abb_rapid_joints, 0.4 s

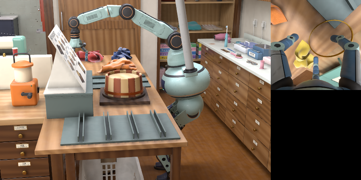R joints -6 42 54 -2 75 -9, 616 63 101, -3 -2 -100, 96 28 -3, 95, tips 0 -61 147, 46 27 147, -46 26 147. Torso joints 180. Base. Camera 241 2423 633, -1 -95 -30, -100 1 0
MoveAbsJ [-6.3,42.5,53.6,-2.3,75.0,-9.3], vmax, fine, tool0;
g_MoveTo 95.1;
Set_thumb [0.0,-60.7,147.2];
Set_index [46.1,26.7,147.2];
Set_middle [-45.6,26.4,147.0];
Set_torso [180.0];
Set_base [0.0,0.0,0.0];

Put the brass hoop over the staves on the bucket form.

MoveAbsJ [-7.4,57.7,29.6,-0.4,82.5,-13.7], vmax, fine, tool0;
g_MoveTo 103.6;
Set_thumb [0.0,-59.8,146.1];
Set_index [52.1,30.0,146.7];
Set_middle [-51.8,29.9,147.0];
Set_base [0.1,-0.1,0.0];
